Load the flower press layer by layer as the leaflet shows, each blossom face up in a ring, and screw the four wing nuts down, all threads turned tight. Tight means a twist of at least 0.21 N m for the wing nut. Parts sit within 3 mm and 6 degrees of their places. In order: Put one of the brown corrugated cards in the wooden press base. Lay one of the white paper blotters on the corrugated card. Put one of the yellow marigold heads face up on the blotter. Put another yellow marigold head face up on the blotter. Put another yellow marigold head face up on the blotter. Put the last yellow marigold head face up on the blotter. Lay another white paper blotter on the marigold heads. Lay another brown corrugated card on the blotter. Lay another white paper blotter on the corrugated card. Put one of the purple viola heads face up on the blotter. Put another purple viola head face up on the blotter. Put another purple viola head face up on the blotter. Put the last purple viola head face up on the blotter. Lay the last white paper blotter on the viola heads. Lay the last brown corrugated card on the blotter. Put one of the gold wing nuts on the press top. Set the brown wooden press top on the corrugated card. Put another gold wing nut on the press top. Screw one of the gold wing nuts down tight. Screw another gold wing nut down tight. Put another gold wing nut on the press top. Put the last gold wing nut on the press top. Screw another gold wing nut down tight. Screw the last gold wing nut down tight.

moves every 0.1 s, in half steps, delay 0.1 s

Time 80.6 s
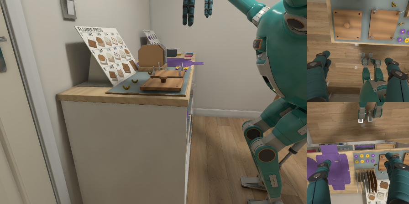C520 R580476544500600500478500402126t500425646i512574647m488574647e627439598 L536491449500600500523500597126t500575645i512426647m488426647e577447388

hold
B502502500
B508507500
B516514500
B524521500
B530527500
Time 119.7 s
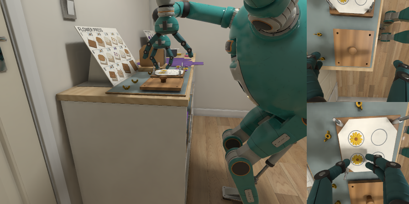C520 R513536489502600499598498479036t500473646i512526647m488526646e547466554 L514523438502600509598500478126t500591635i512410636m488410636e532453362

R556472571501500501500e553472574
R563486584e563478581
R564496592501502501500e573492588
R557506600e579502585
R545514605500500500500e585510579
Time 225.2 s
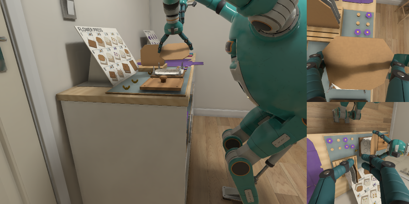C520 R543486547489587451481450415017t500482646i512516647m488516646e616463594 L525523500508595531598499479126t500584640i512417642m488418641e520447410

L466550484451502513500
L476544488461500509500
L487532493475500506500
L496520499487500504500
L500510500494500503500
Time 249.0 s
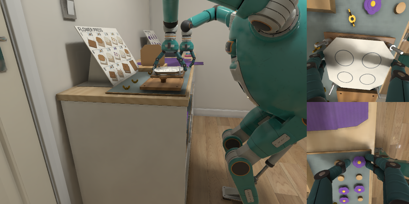C520 R553549556502600500598498478035t500474645i512526647m488526647e610470598 L519545496495600493598503480126t500584641i512418641m488417642e523453434

Rt500503501i500495500m500496500 Lt500498501i500503501
Rt500504501m500495500 Lt500499500i500501500m500501500
R501500499i500494500m500495500 Lt500501499i500499499m500499499
R501500499t500506500i500496500m500495500 Lt500502499i500498499m500497499
Rt500504499m500499500 Lt500503498i500496498m500496498
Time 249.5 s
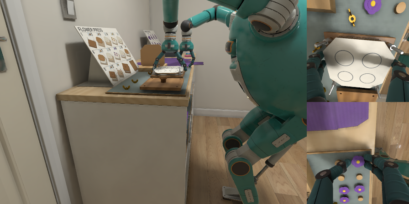C520 R553549556502600500598498478028t500475646i512520647m488521647e610470598 L519545496495600493598503480126t500585640i512417641m488416641e523453434

Rt500504498i500498499m500499499 Lt500504497i500495497m500495497
Rt500504499i500498499m500497499 L500496500t500505496i500495496m500495495
L500484500
L499468496m500498498
R499492496 L497452480e507468470
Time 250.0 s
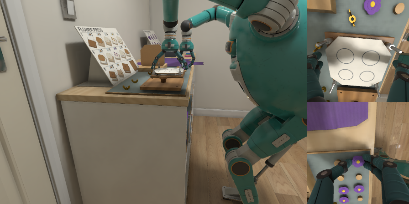C520 R553549556502600500598498478025t500478646i512519646m488521646e610470598 L519542496495600493598503480126t500590635i512411637m488410636e523451433

R496484490 L497444460504500499500i500499500e505458446
R485476472 L493448429506502497500
R474470449e447484488 L490460404506502497500
R461470426e420480479 L487472387507500496500
R452470412 L486476380510500496500
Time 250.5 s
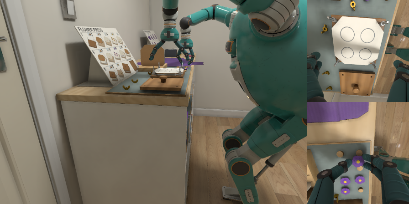C520 R549543547502600500598498478025t500478646i512519646m488521646e599467595 L518529479497600498598503479126t500591635i512410636m488410636e523442407

R452472406 L487480376510502496500e518500358
R452472403 L487480379507502496500e528508360
R449474403499498501500 L490482387507500496500e528532368
R446476406 L490484398506500497500e531542382
R441480412 L490488424503500497500e530528420
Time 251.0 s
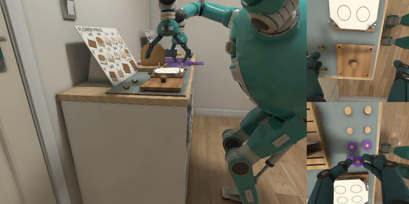C520 R535536521502600500598498479025t500478646i512519646m488521646e572462581 L515524446501600507598501479126t500591635i512410636m488410636e530448369

R432486420 L495494453e522514454
R427496432 L497496480501500499500e511504480
R427506443 Le503500494
R443516458
R463524475 L500502500
